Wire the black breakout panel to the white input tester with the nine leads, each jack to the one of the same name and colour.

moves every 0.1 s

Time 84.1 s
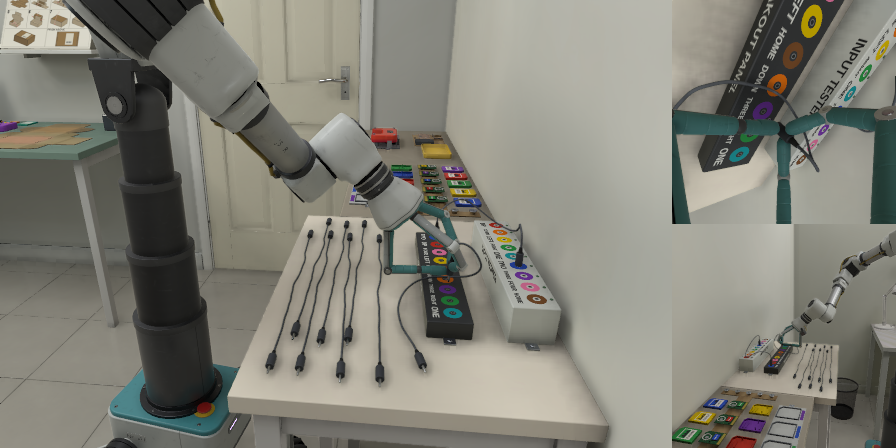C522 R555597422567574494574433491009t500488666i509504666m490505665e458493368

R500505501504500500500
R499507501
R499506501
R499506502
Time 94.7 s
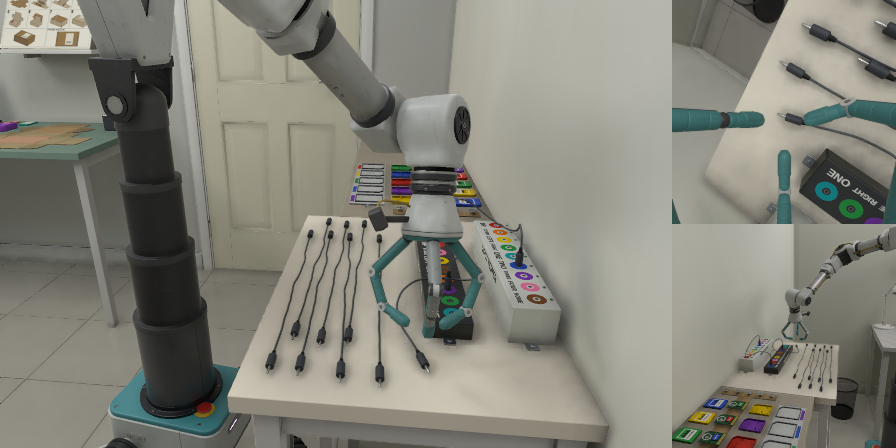C522 R533602382497595469507531595047t500470667i526515667m474515667e469478372

R499526500495485500500e498524506
R499520501
hold
R500504501499498499500
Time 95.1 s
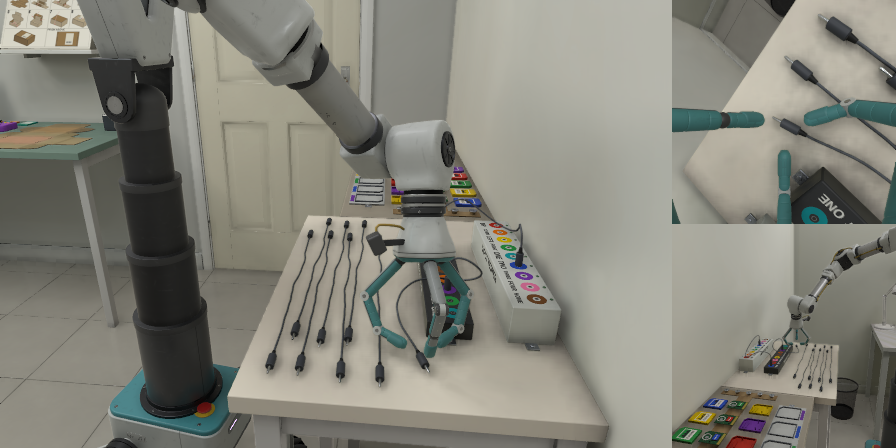C522 R534609382501594465495535593047t500470667i526515667m474515667e469484373

R500500501
hold
hold
R498504502t500502500i498499500m502498500
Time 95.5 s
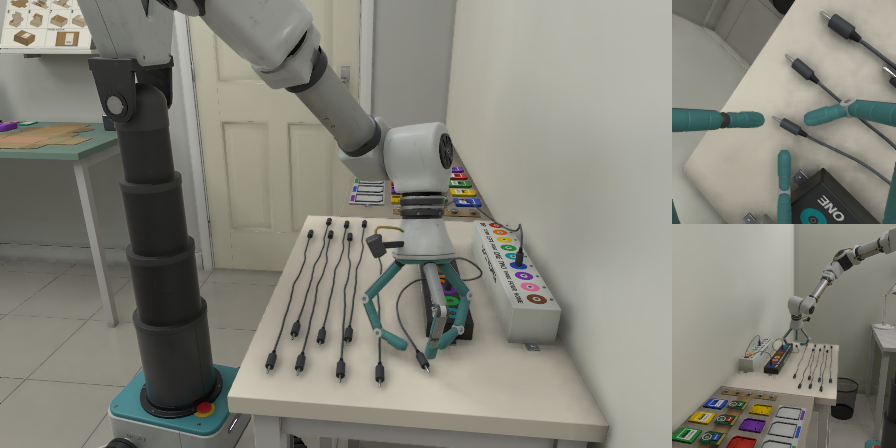C522 R534609382502593464494536593047t500470667i526515667m474515667e469484373

R498509502t500505500i496498500m504497500
R498512502i496498500m504497500
R499512502t500505500i496498500m504498500
R499508501t500505500i496498500m504498500
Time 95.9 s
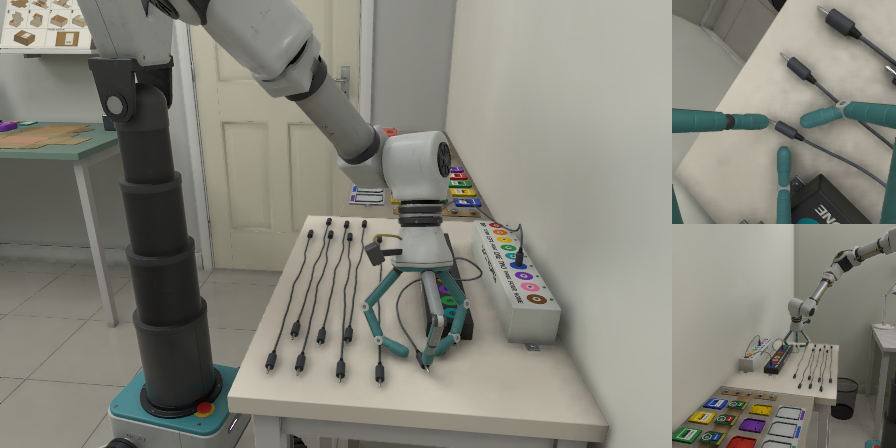C522 R534613382502593464494536593036t500476667i522513667m479512667e469486375

R499505501t500505500i496498500m504498500
R499503501t500505500i496498500m504498500
Rt500505500i496498500m504499500
R499501500t500505500i496498501m505499500
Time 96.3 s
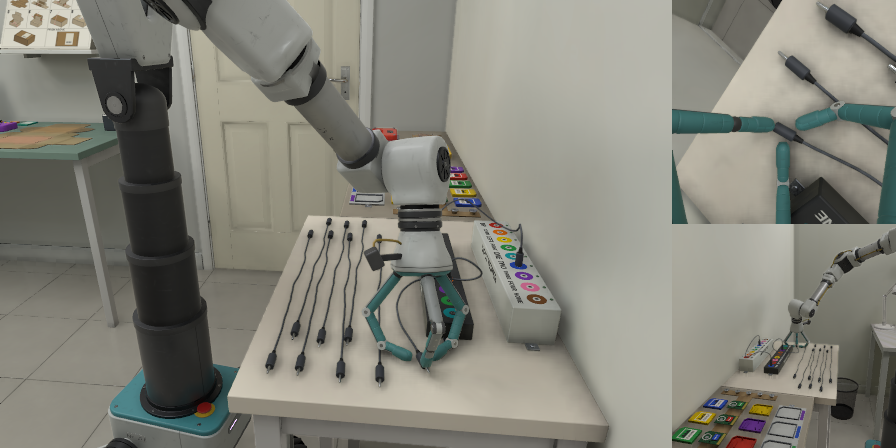C522 R534614382502593465495536593024t500483667i518510666m484508667e469487375

Rt500505500i496498501m504499500
R499500500t500499500i496498501m504499500
Rt500498500i496498501m504498501
Ri496498501m504498501
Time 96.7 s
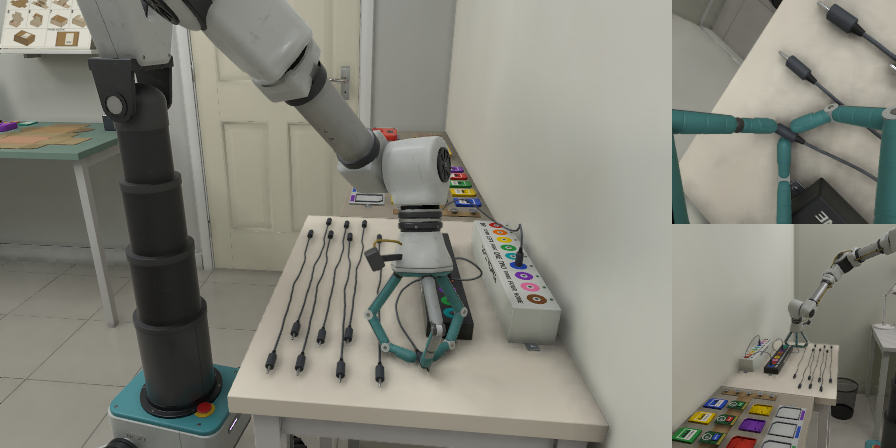C522 R534614382502593464494536593016t500484667i513507667m489506667e469487375

Ri496498501m504498501
R499497500t500501499i498500499m501500499
R499493500t500505498i495498497m505498497
R499487500t500509495i491496494m509495494
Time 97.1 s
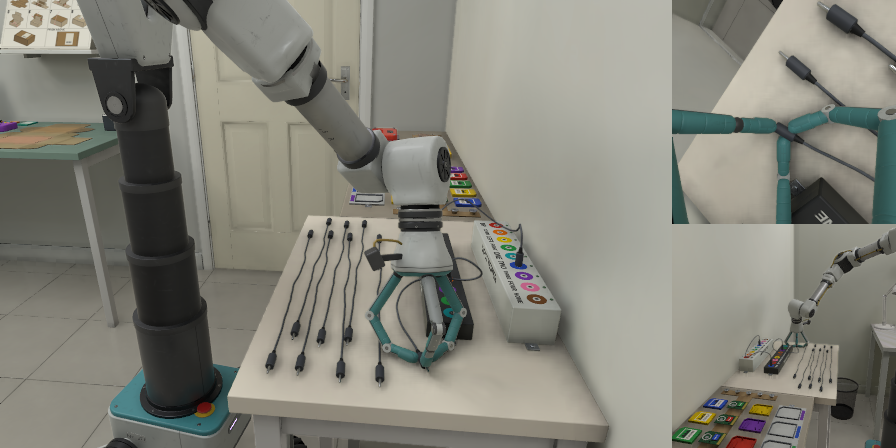C522 R534614382502593464494536593013t500485666i511505667m490505667e469487375

R499481501t500509495i490495493m511494493
R499476501i490495494
R499474501
R499480501t500505497
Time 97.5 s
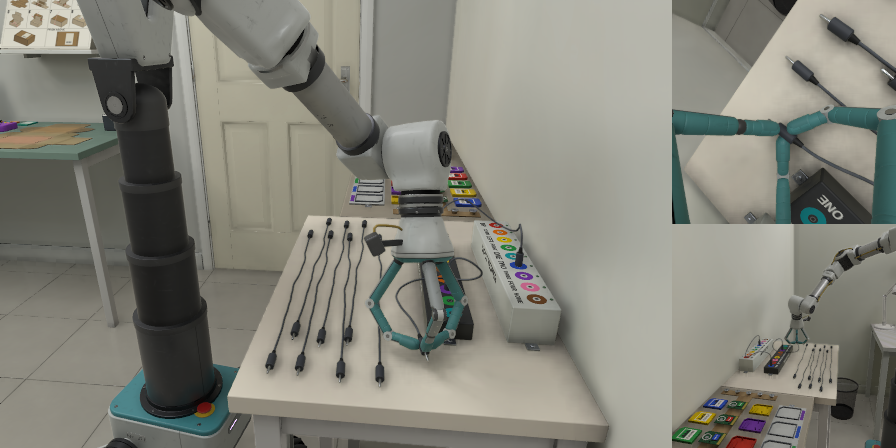C522 R534608382502593464494536593009t500488665i510505666m491504666e468483372

R499487501i491496495
Rm510496494
hold
hold
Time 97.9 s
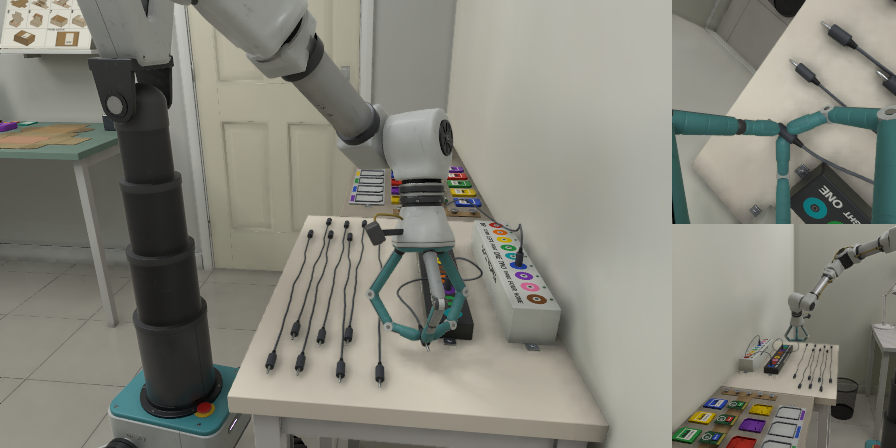C522 R534605382502593464494536593009t500488665i510505666m491504666e468482371

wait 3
R499487501502503500500
R499474501504507500500
R499458501507513500500e492475485
R498448500510517500500e488470481
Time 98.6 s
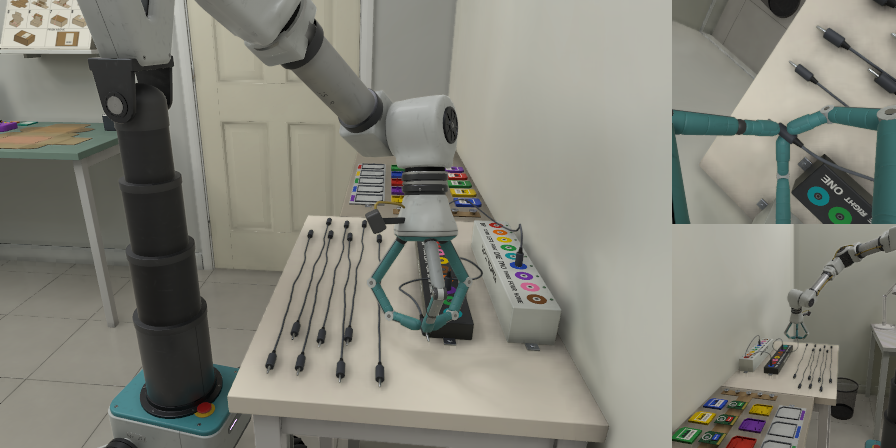C522 R533599382500594467500533594009t500488665i510505666m491504666e466478369

R499441501512520500500e486468480
R498438501513522499500e483469479
R498437502513523498500
R498437503513523497500
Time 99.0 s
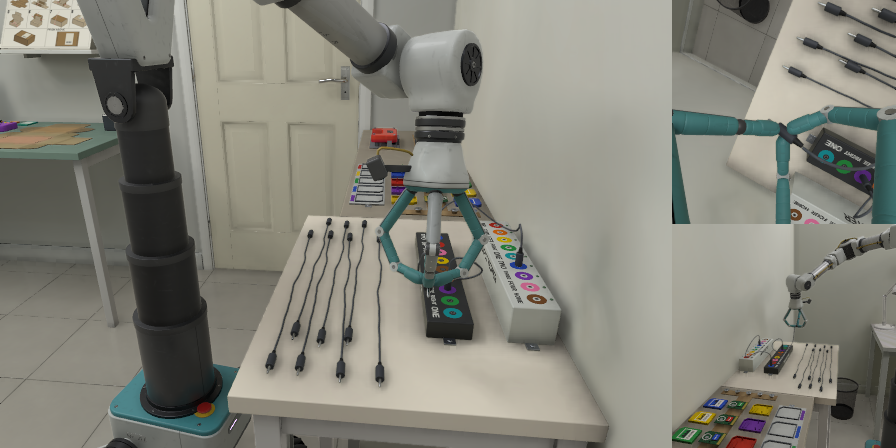C522 R533581383496598480521520596009t500488665i510505666m491504666e461468362

R499437503513523497500
R502438505513523496500
R506438508512523496500e481477486
R510440512512523495500e485478490
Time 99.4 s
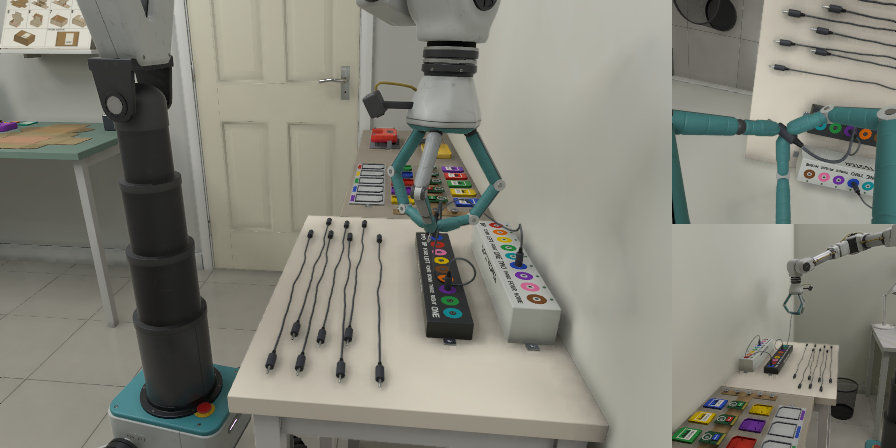C522 R533563384497600495545506589009t500488665i510505666m491504666e454461356

R516443517512523494500e491481494
R521447522511523493500e495485497
R527452527511523492500e501487501
R532458531510523491500
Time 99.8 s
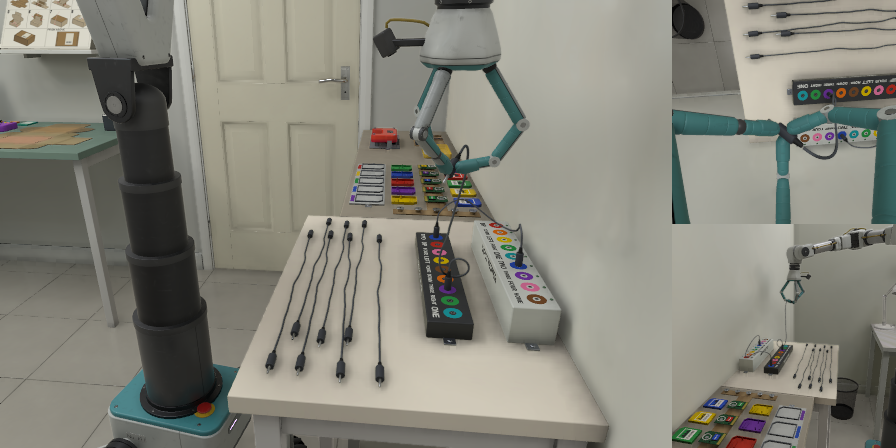C522 R540546391505600507565492575009t500488665i510505666m491504666e452455355

R536463534510523491500
R539468536509523490500
R541475538509523489500
R543480539508523489500
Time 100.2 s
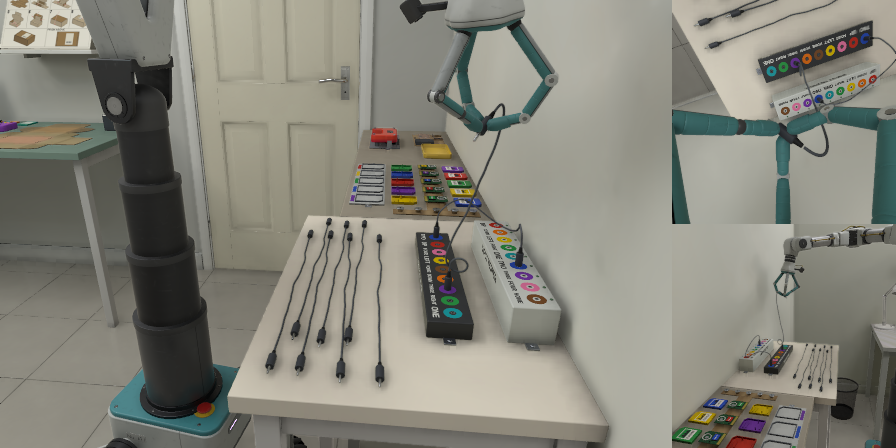C522 R553536402517598514580478555009t500488665i510505666m491504666e455453358

R545488540507523488500e520501515
R546496540507523488500e522505517
R544510537506523487500i491496496m511497494
R540523532505523487500
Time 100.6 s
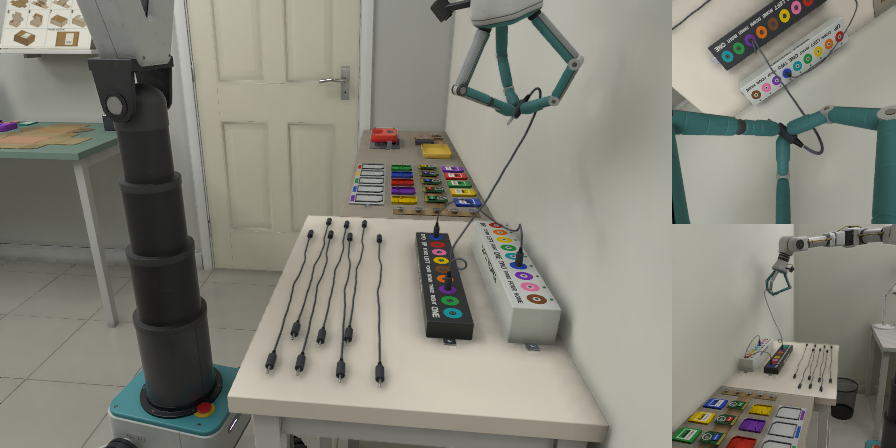C522 R568534413532594515588465532009t500488665i510505666m491504666e462454363

R534537525504523486500
R527546519504523486500
R520553513503523486500
R514557507502523486500
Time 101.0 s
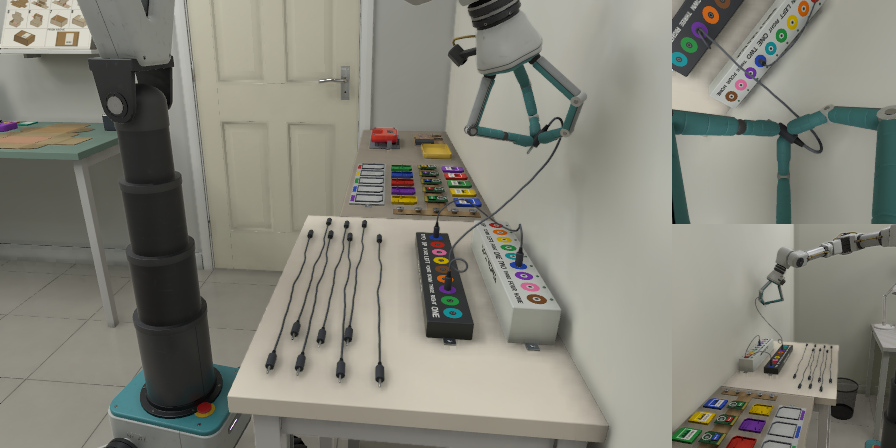C522 R579547419547588508587452509009t500488664i510505666m491505666e467465367

R511562504501522487500e503555513
R510566503501519488500e503557517
R509569502500513491500e503553520
R509569501e503549522
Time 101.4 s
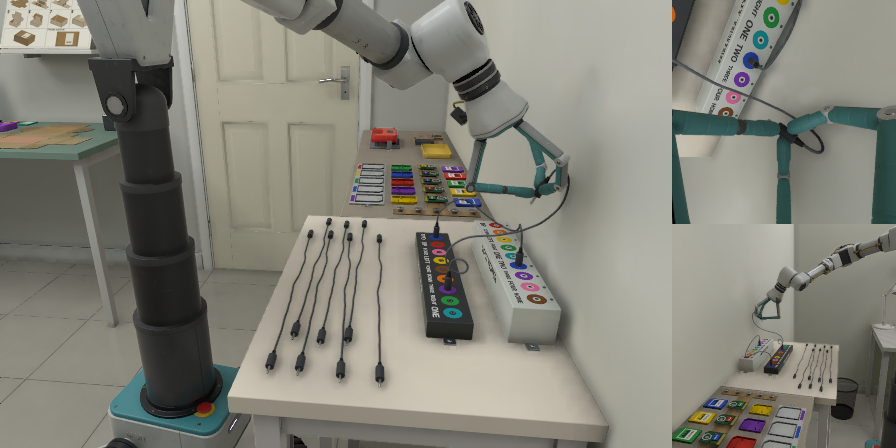C522 R583566419558581497581442490009t500488664i510505666m491505666e468481372

R507564501e503542522
R506557500e502536520
R503546501e502530518
R502535500e501522514
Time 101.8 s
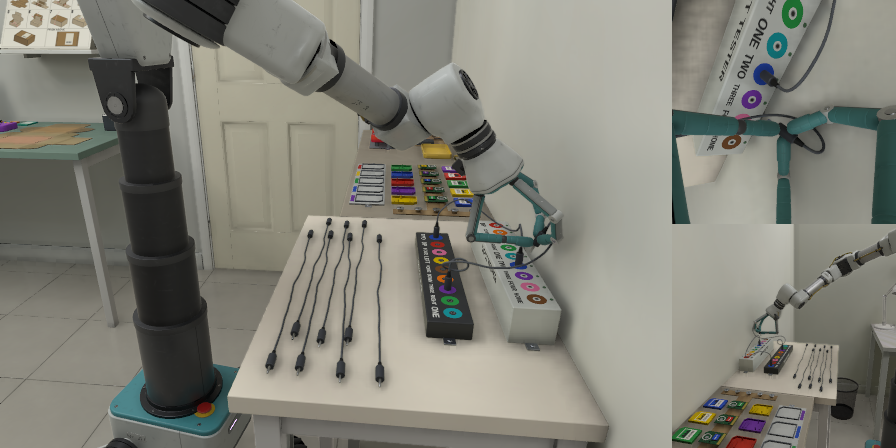C522 R586585418560580496579440489009t500488664i510505666m491505666e469493378

R500522501e500514509
hold
hold
hold
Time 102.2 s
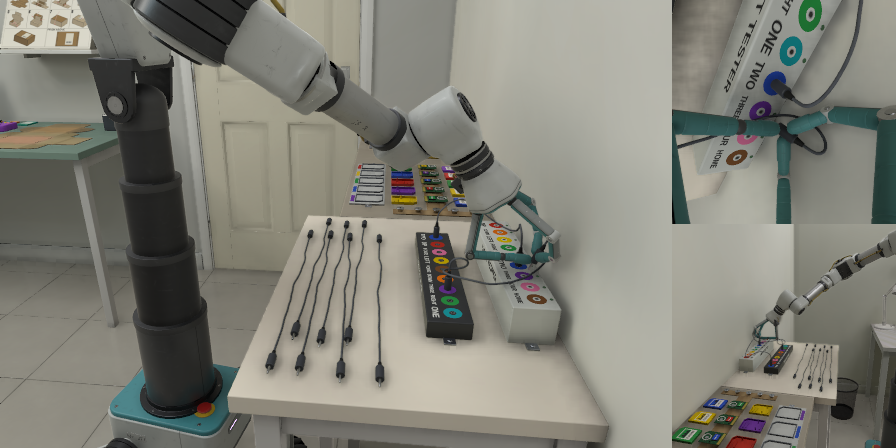C522 R586591418560580496579440489009t500488664i510505666m491505666e469496381

hold
hold
Rt500505498i490496495m510495494
hold
hold
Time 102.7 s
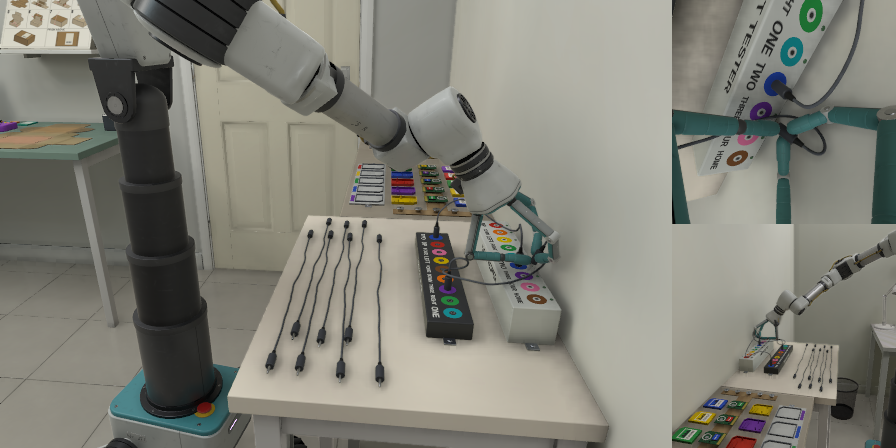C522 R586591418560580496579440489009t500488665i510505666m491504666e469496381

R497500503501501499500
R495502504503502498500
R495504504
R497505503t500507497i489495495m511495494
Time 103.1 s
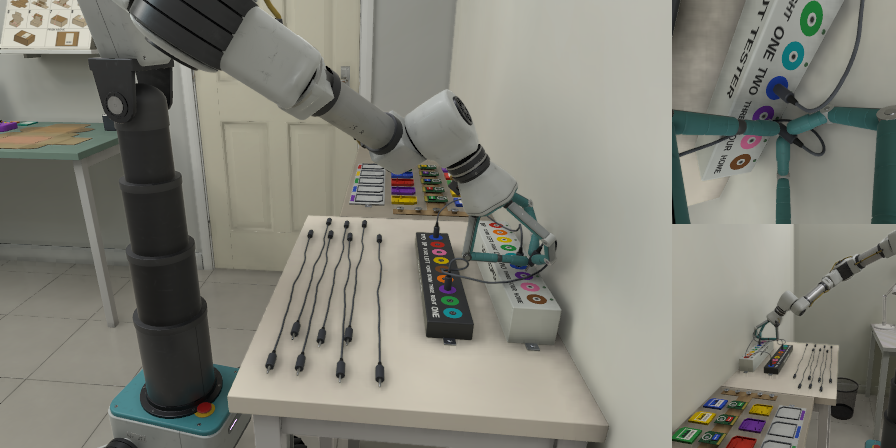C522 R585592419561579496578439486009t500488665i510505666m491504666e468498380

R499504502
R499504501
R499502499
R498500497
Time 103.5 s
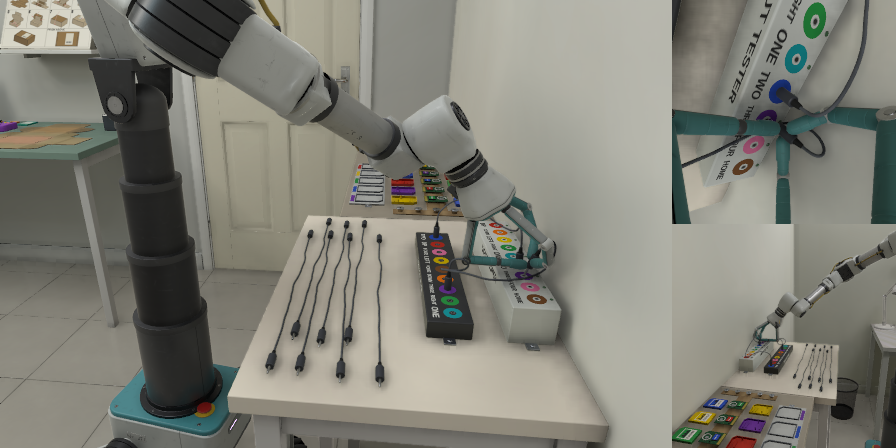C522 R585593419561579497578439486009t500489665i510505666m490504666e468499381

R498499494
R498498493
R498499493
R499498492
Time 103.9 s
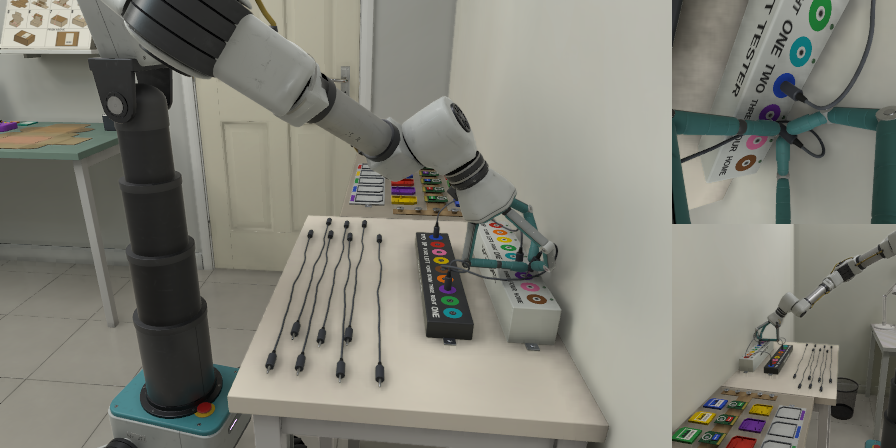C522 R585594417561579497578439486009t500489665i510505666m490504666e467499379

R499499492
R499498492
R499497496
R500495500
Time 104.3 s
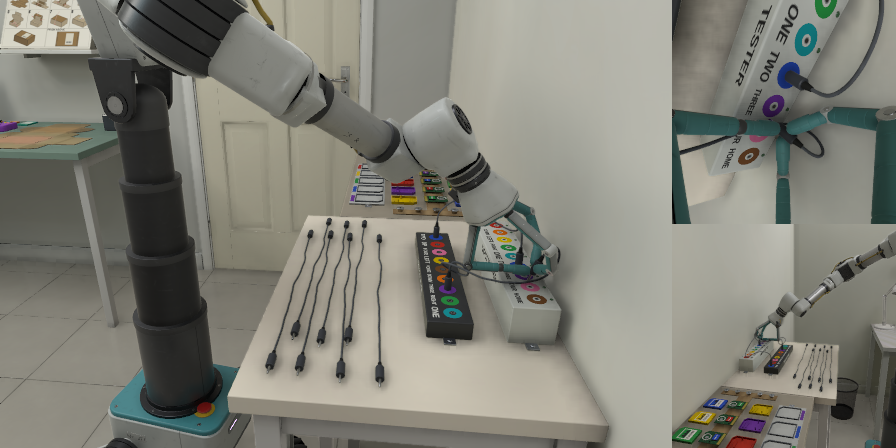C522 R585593414561579497578439486009t500489665i510505666m490504666e466499378

R500493507
R501492511
R503492514
R504493513e508496507
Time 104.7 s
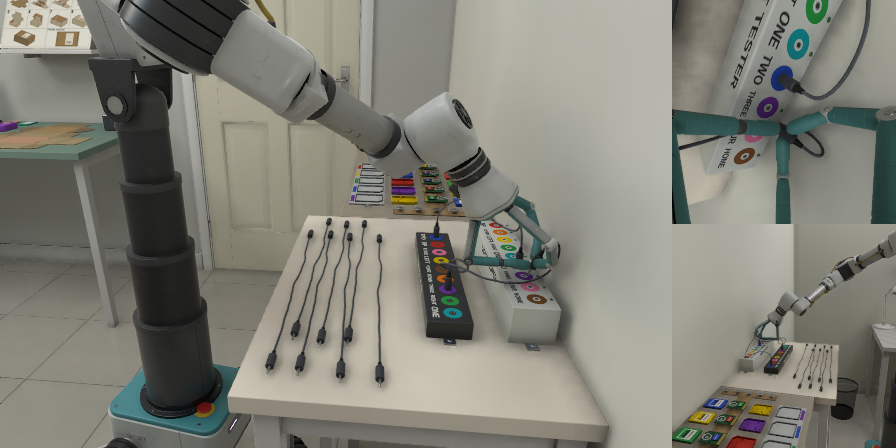C522 R585592417561579497578439486009t500489665i510505666m490504666e467498379

R504495510
hold
hold
hold
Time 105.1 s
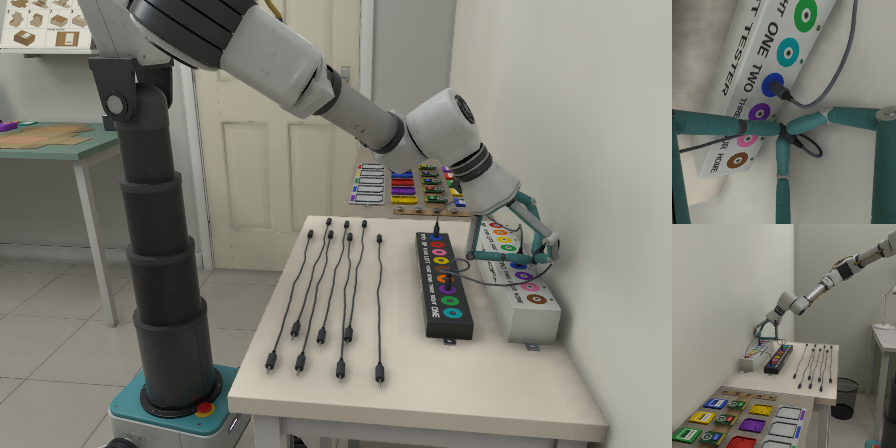C522 R586591419561579497578439486009t500489665i510505666m490504666e468497380

hold
R498501502498499503500
R498503502497498506500
R497504502497498506500
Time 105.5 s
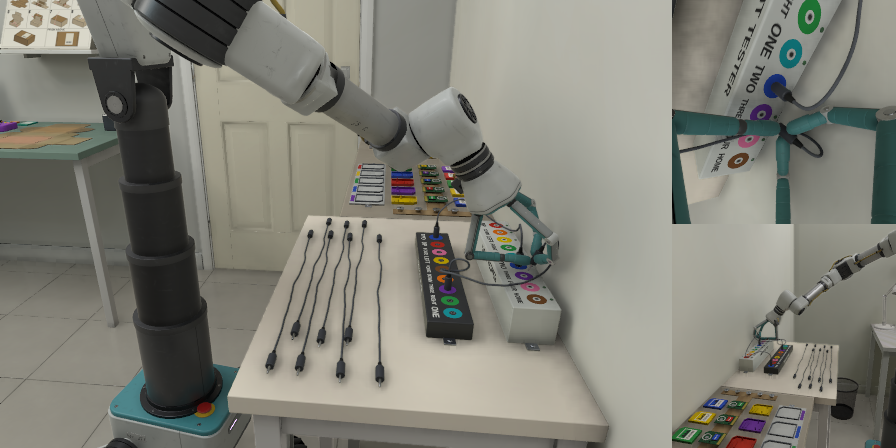C522 R586592419559581496580441488009t500489665i510505666m490504666e469496381

R497505502
R496506501
R496505500
R496505501
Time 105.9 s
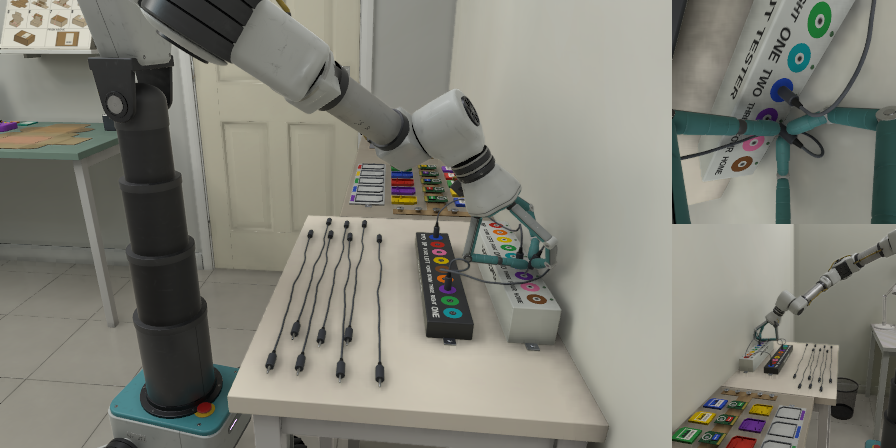C522 R585594419557582496582443489009t500489665i510505666m490504666e471496382

hold
R498502501
hold
hold
hold
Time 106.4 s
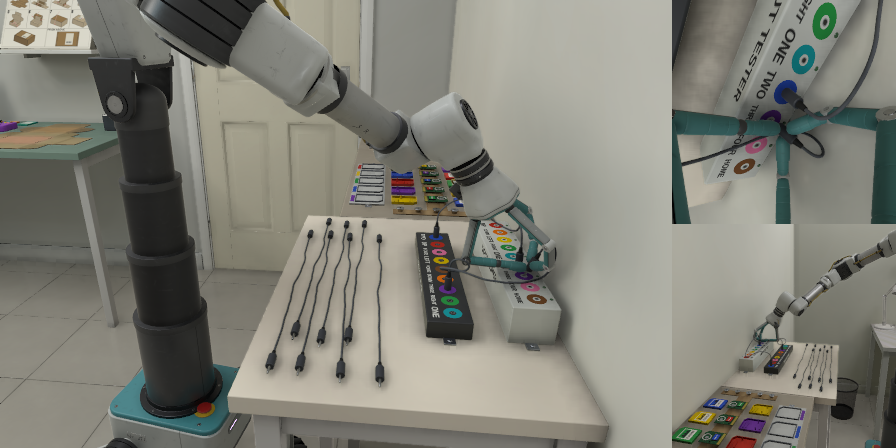C522 R585595419557582496582443489009t500489665i510505666m490504666e470497382

R498500502
R497501502
R496501502
R494500502500500501500m512494494
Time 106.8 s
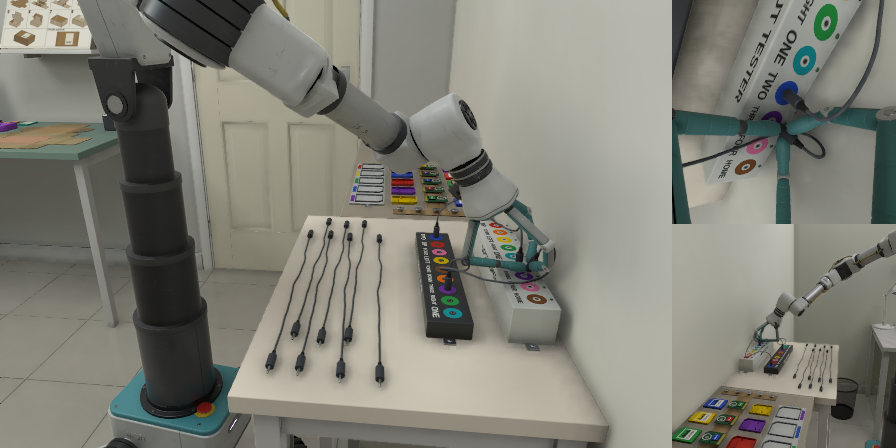C522 R584595419557582496582443489008t500489665i510505666m491505666e470497382

R493499502500499506500
R492498501500499513500
R494498501500499518500t500505497i489494494m513494493
R496499501500499520500t500503499i488494494m513494493e527475522
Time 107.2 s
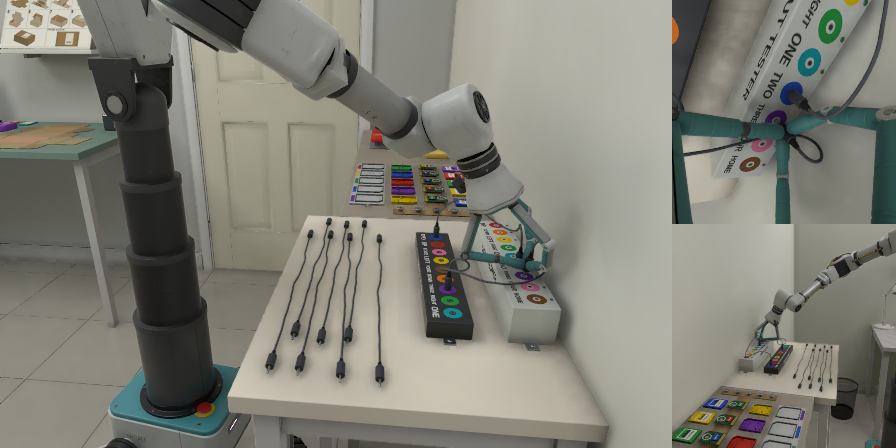C522 R582595419546589496588454489005t500494663i510504666m490504667e473493383

R497499502500499521500t500503499
R497498502500499521500
R497499503501500516500
R496501503
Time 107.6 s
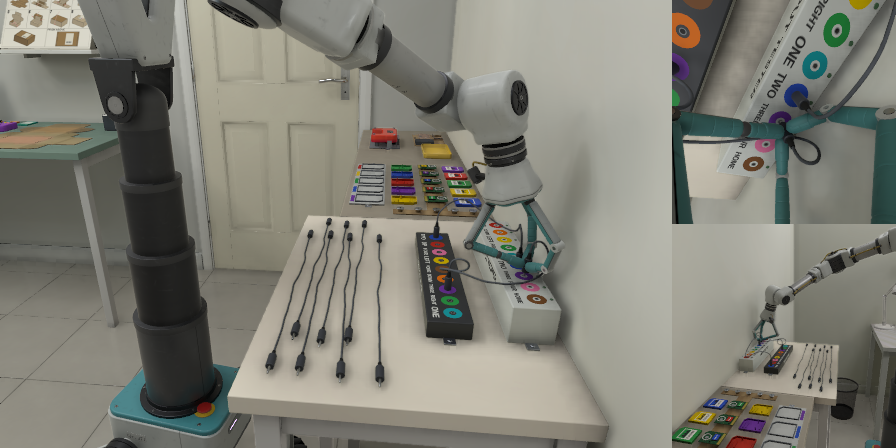C522 R581596419528596497595472490006t500494663i510504667m490503667e481487392

R496504503
R496507502
R496509501
R497510501
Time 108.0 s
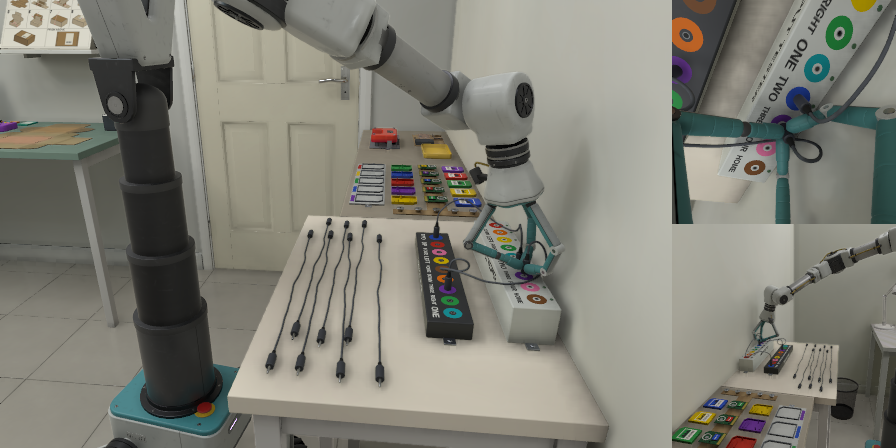C522 R580597419526596498596474490006t500494663i511504666m490504667e482488394

R496509501m513494493
hold
Ri487496494m513493493
hold
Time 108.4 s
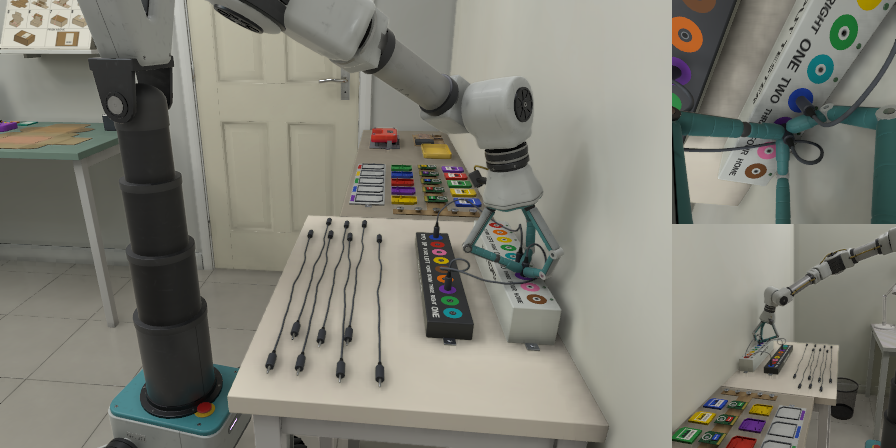C522 R580598419526597498596474490006t500494663i511504667m490504667e482489395

hold
R497502502t500502499i490497496m510495495
R497501502t500501500i496499499m504498499
R497500502t500499500i500500501m500500501
R498499502t500498500i501500500m499500500
R498498501t500497500i502500500m498500500
Rt500497500i503501500m498501500
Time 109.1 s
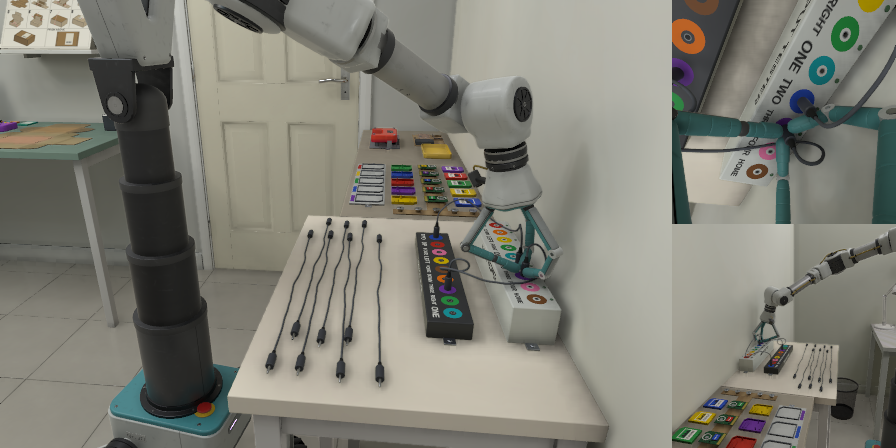C522 R580598419525597498596474489010t500491663i512505667m488505667e482489394

R499496501t500494501i506503500m494503500
R499493501t500488503i511507501m491506500
R500486502t500483503i517511500m488508500
R499477502t500486502i516511500m491507500
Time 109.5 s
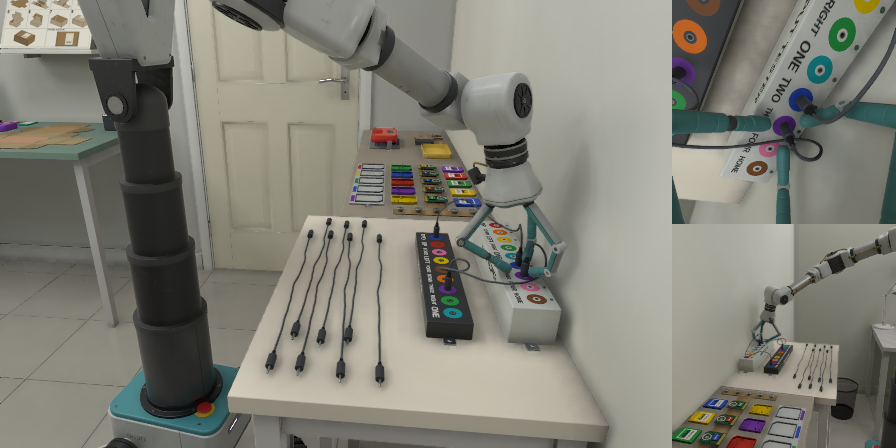C522 R580596419526597498596474490040t500475666i526514667m477512668e481488393

R498465500t500492501i506504500m495504500e499479486
R494454498500499500500t500497501i498499501e497472479
R487446492500495502500e493466472
R477446487500491504500i497498500e487465466
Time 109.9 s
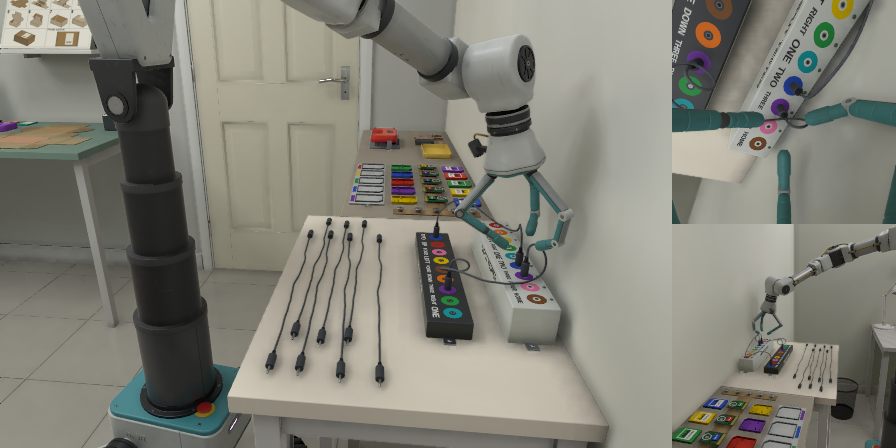C522 R578583418525597498596475492047t500470667i527515668m474515668e480480387

R470455481500485506500
R465467478500481508500
R462480476499477509500
R461490475498476510500
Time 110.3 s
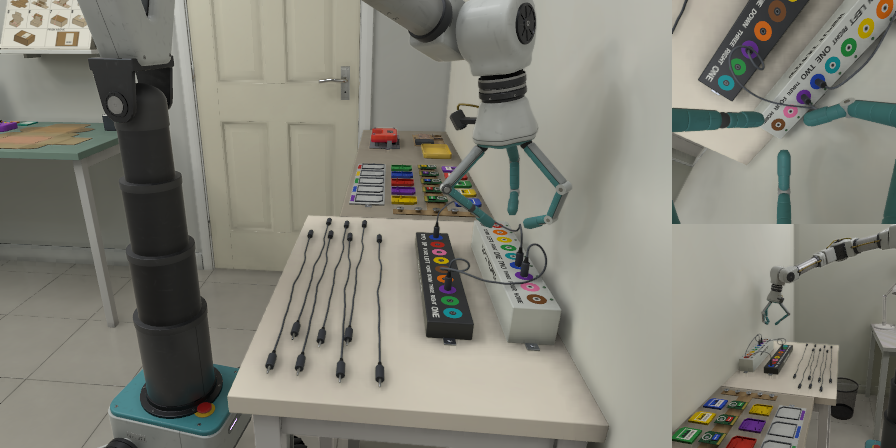C522 R567573411518598502598482511047t500470667i526515667m474515668e475472376

R460499474498475511500
R460504474497475511500
R460507474497475510500e487496485
R460509474496475510500
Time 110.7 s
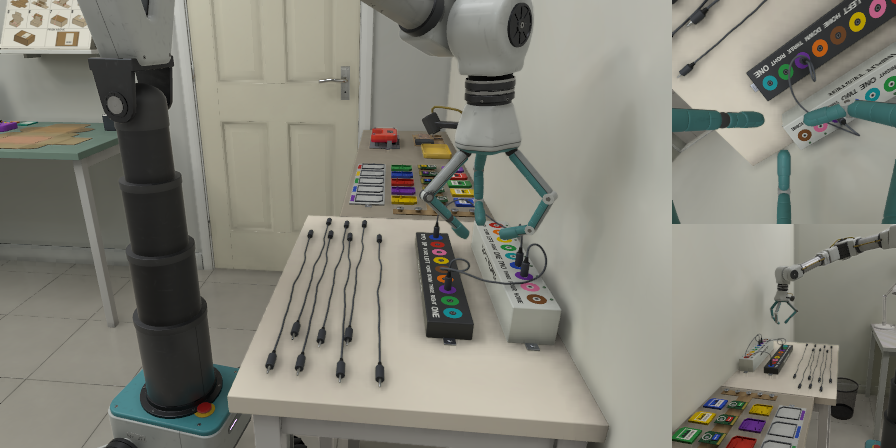C522 R554575403507600502592493538047t500470667i526515667m474515668e469470370

R461509474495475509500
R461510475495475509500
R461510474494475509500
R461510475494475509500
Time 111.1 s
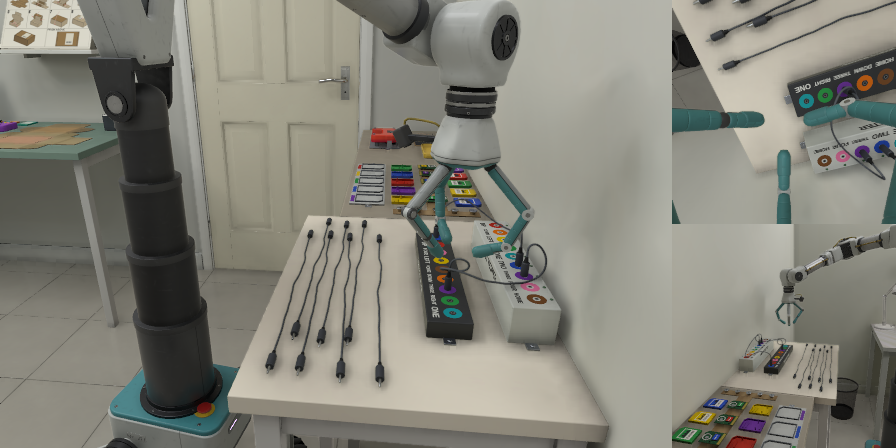C522 R542578394498600497579503561047t500470667i526515667m474515668e465469366

R461512475493475508500
R462514476492475508500e488499490
R463517476492475507500e488500490
R465520477492475506500e490502492
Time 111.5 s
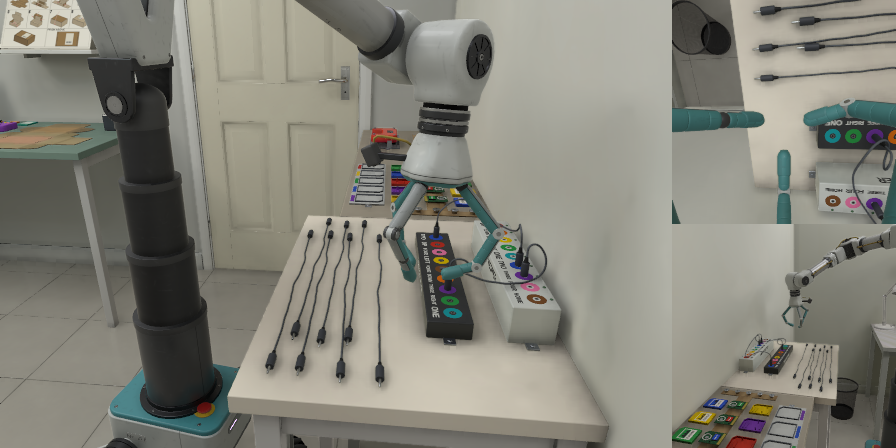C522 R530583386492599488559515579047t500470667i526515667m474515668e461469362

R467523478491475506500
R470527480491476505500
R474532484491475504500
R478537486490475504500
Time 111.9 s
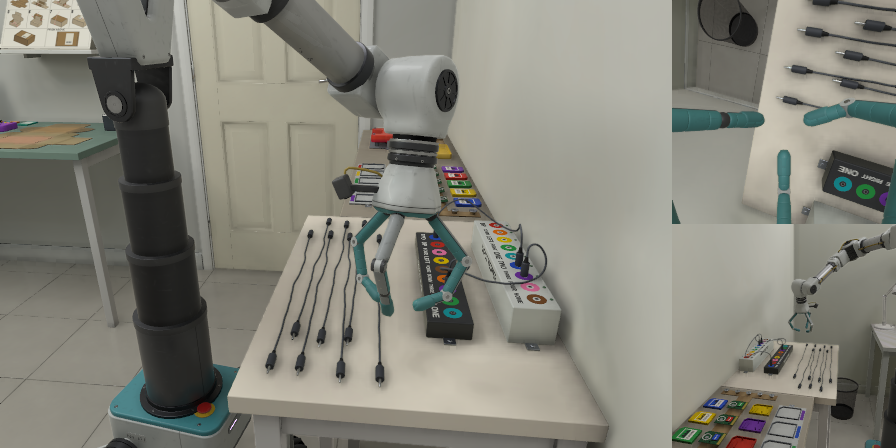C522 R521591378491597477536525590047t500470667i526515667m474515668e458471360

R483540490490475503500
R488543493490477502500e500531507
R493540497492481501500e500532508
R496536499495487501500
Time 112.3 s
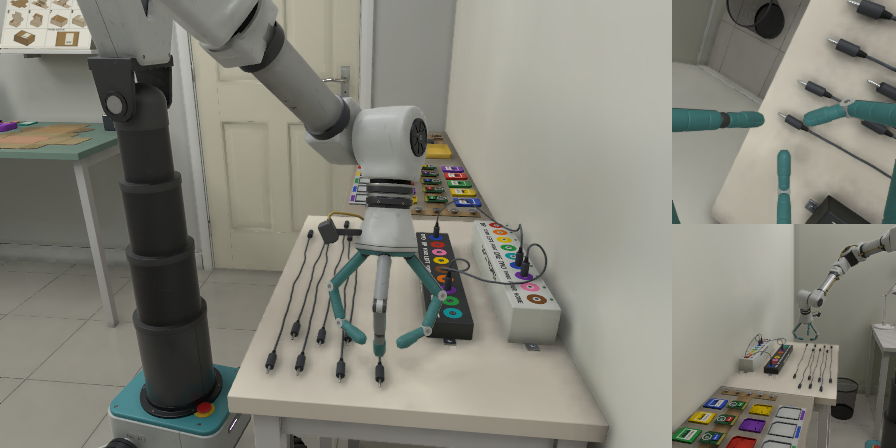C522 R518604375495594466513534593047t500470667i526515667m474515668e459479362

R498524500
hold
hold
hold
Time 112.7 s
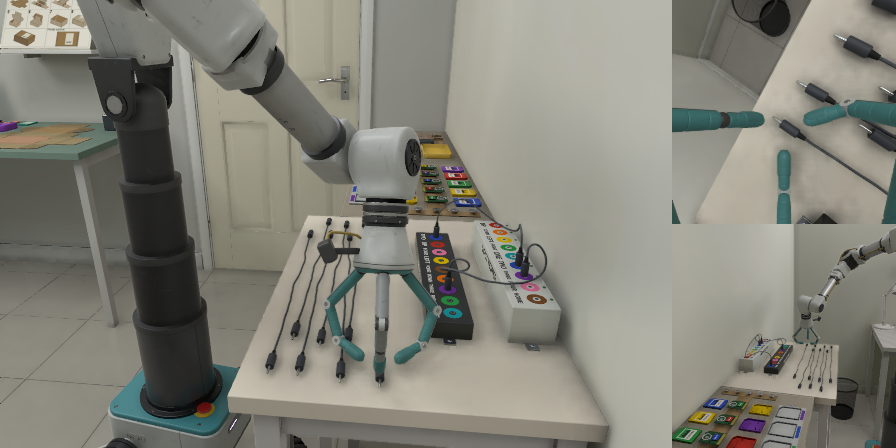C522 R518609375496593464509536593047t500470667i526515667m474515668e459483364

hold
hold
R500504503500499499500t500505500i496498500m504497500
R501509504499498499500
R501512504499497500500t500505500i496498500m504497500
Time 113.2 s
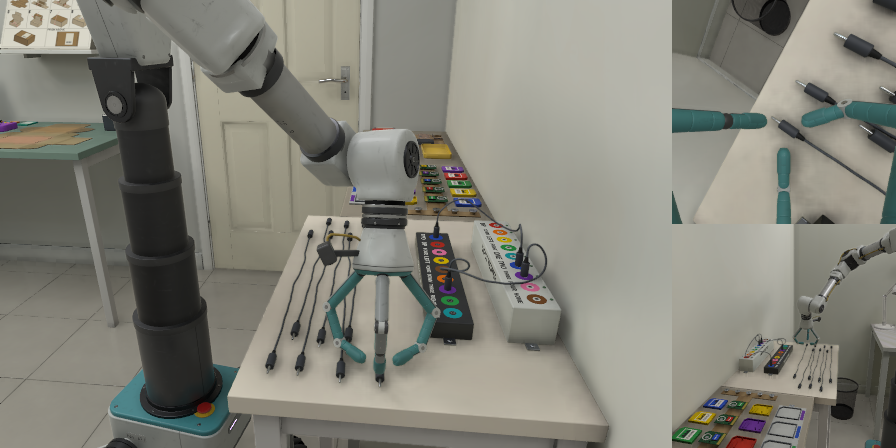C522 R518610375497593464509536593039t500474667i523513667m477513668e459484364

R501511503t500505500i496498500m505498500
R500508502t500505500i496498500m505498500
R499505501t500505500i496498500m505498500
R499502500t500505500i496498500m504497500
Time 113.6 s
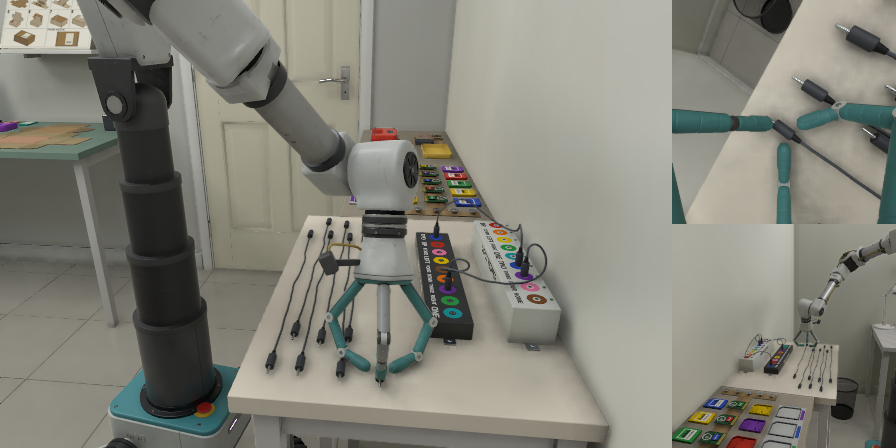C522 R518613376497593464507536593028t500480667i519511667m483510667e460486366

R499501499t500505500i496498500m504498500
R499501498t500505500i496498500m504498500
Rt500499500i496498501m504498500
Ri496498501m504498501
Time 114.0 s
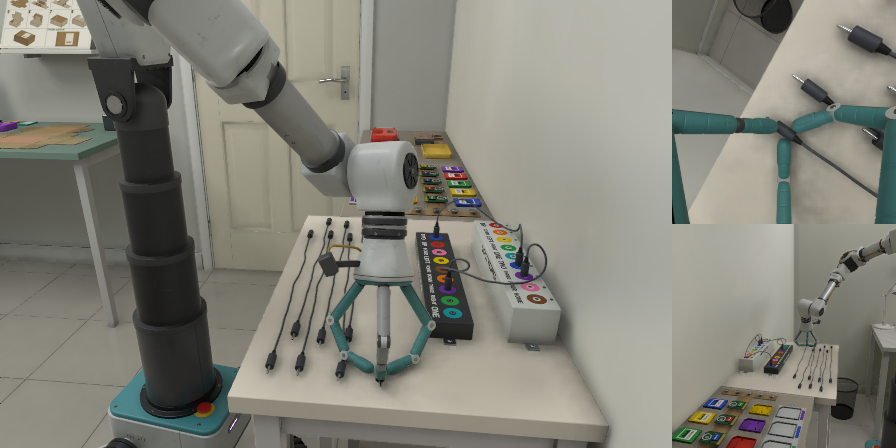C522 R518614375497593464507536593017t500485667i514508667m488507667e460486366

Ri496498501m504498501
Ri496498501m504498501
R499500499i500501500m501500500
R499497499t500504498i496498497m504498497
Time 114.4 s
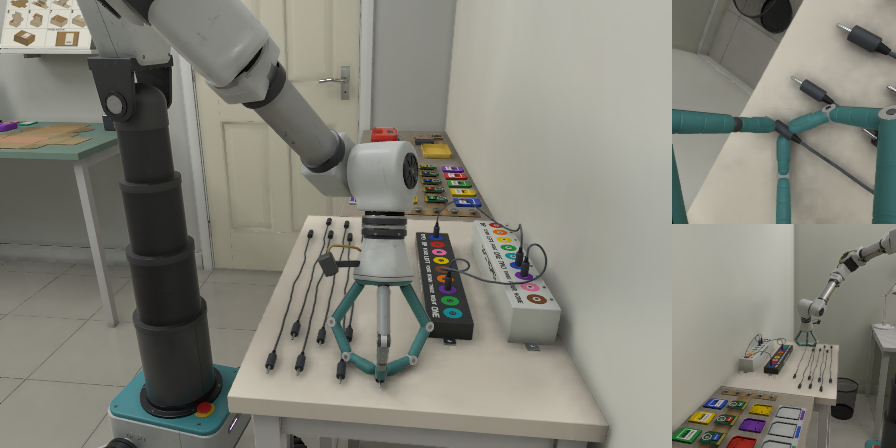C522 R518614375498593464507536593014t500483667i512506667m491505668e460486366

R499493499t500508496i492496495m508496494
R499487500t500509495i489494494m511494493
R499481501500500499500
R499476501t500502500m511496494
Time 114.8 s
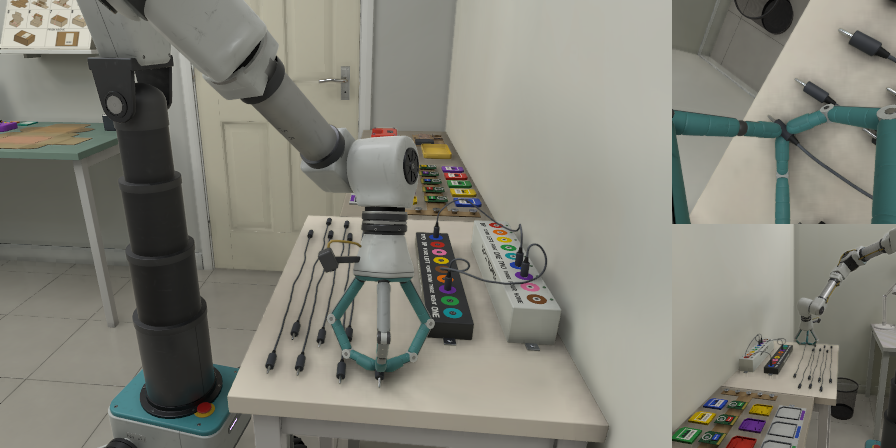C522 R518611375498593464507536593007t500491662i511504666m491503666e459485365

R499475501i489497494
R500479501500500500500t500500501m512497493
hold
hold
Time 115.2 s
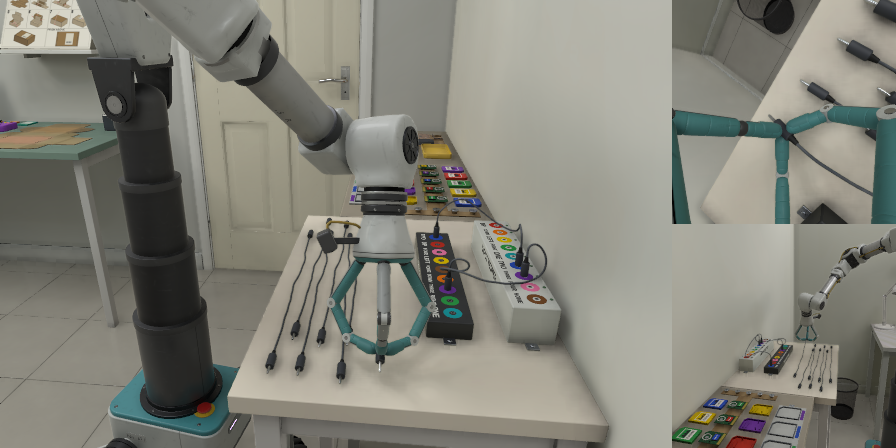C522 R518605375498593464507536593007t500491663i511504666m491503667e458481362

R499497501t500500501i488498494
Rm513498492
hold
R499497502501501500500i488498493
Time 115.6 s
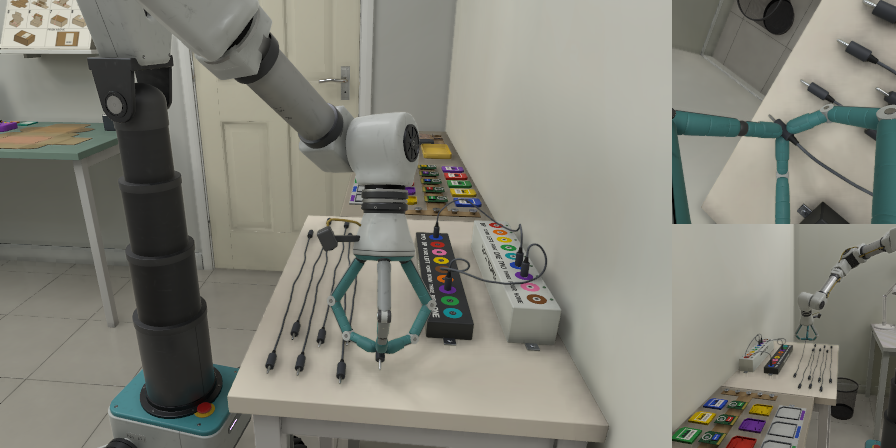C522 R518605375498593464507536593007t500491663i511504666m491503667e458481362

R500491507504504499500t500499501
R500484513508508499500
R501478517513513498500t500500501m513498492e490487489
R502476520516516497500t500500501e487486487
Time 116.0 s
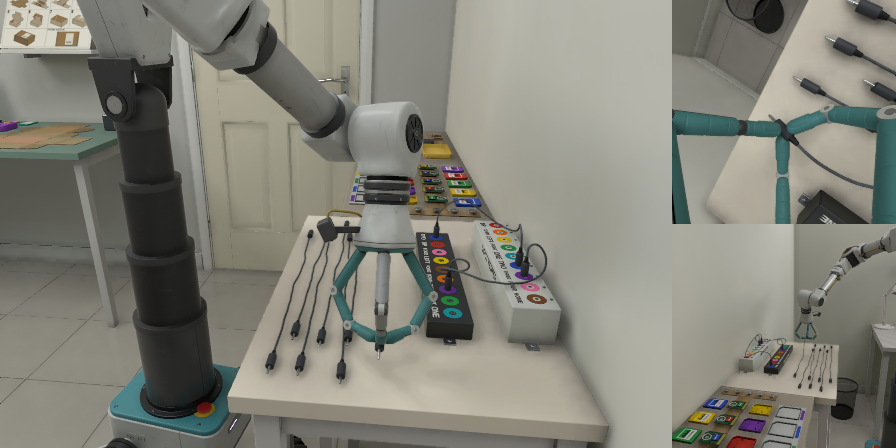C522 R518601378497595470513530594008t500490664i510504666m491503666e456479361

R505476521518517496500e484488486
R507476522518518495500i488498493e482491486
R510477521518518494500e482493487
R512478521518518493500e483494488
